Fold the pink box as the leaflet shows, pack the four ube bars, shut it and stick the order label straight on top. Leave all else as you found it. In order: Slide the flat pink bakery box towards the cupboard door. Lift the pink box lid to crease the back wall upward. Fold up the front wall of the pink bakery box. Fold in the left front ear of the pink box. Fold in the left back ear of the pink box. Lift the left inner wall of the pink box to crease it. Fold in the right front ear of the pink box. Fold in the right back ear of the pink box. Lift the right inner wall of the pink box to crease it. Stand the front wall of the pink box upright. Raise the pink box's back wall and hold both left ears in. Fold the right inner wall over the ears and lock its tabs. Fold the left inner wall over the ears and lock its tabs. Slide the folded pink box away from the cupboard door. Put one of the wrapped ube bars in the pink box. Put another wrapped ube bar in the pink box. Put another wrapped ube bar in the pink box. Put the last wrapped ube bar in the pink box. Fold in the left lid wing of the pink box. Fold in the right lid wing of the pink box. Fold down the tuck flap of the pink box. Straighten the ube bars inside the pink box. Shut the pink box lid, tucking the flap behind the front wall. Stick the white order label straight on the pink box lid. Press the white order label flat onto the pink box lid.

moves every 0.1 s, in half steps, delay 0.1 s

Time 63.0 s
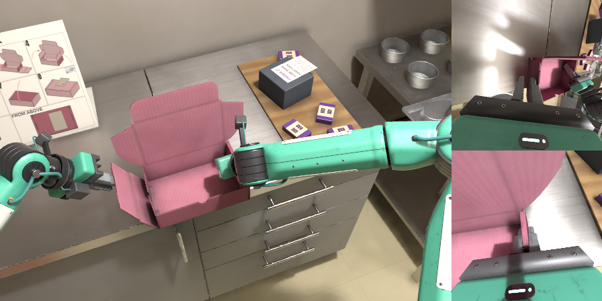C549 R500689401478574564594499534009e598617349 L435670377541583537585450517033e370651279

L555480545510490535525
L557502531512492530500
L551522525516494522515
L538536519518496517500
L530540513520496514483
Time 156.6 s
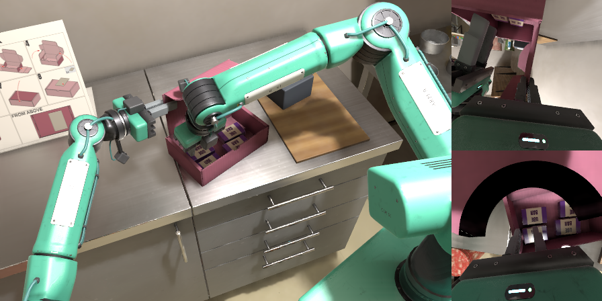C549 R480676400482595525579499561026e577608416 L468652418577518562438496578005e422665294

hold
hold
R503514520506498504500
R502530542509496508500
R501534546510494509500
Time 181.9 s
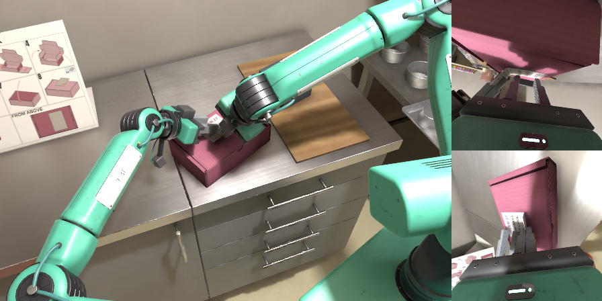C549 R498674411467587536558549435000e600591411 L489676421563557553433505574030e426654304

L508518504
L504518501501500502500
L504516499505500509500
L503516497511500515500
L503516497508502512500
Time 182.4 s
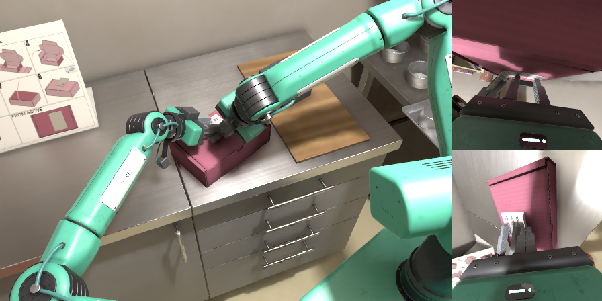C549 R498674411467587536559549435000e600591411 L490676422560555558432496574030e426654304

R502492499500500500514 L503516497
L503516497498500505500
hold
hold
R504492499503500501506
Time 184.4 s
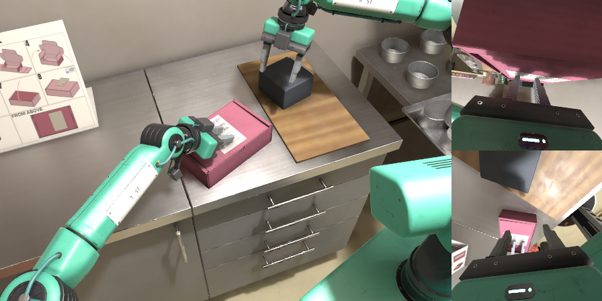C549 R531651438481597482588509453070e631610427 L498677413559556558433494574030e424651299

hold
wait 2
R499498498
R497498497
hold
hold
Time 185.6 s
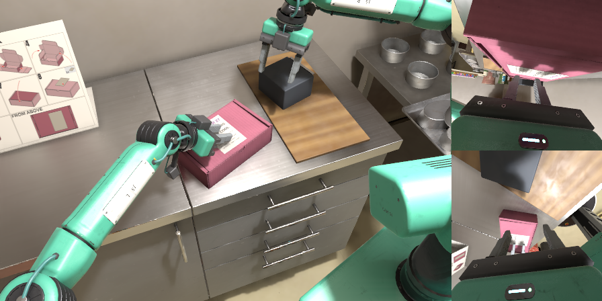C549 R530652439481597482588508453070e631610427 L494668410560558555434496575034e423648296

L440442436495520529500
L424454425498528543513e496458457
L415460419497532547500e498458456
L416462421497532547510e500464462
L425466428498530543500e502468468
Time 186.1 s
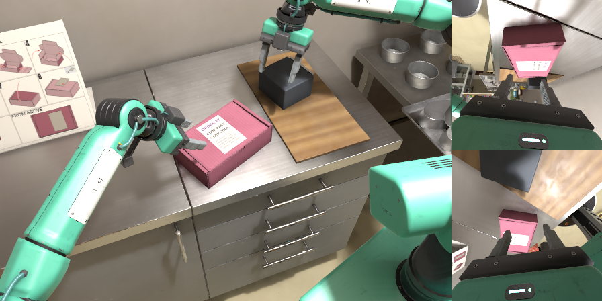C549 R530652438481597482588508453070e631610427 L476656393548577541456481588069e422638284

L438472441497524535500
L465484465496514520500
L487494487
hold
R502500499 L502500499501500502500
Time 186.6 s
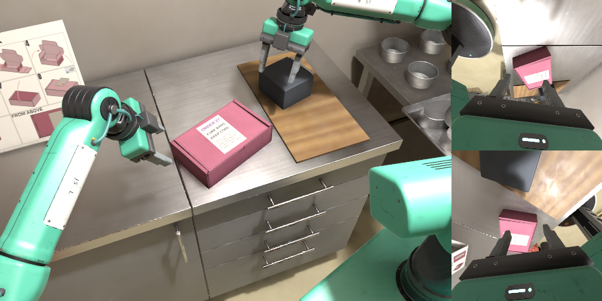C549 R530652438481597482588508453070e631610427 L465652383537587534474475593070e422634280

hold
hold
hold
hold
hold
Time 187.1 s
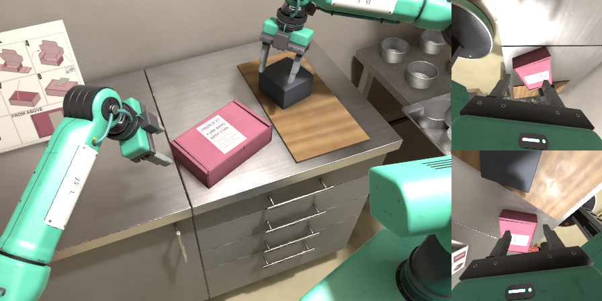C549 R530652438481597482588508453070e631610427 L465652383536587534474475593070e422634280

hold
hold
hold
hold
hold
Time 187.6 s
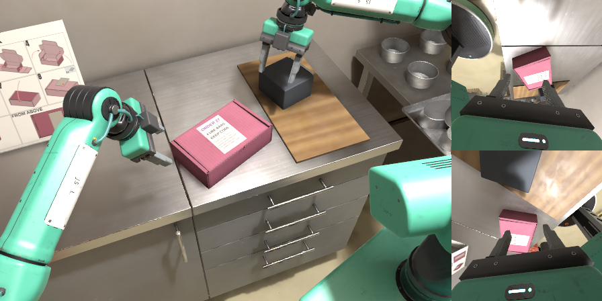C549 R530652438481597482588508453070e631610427 L465652383536587534474475593070e422634280

done
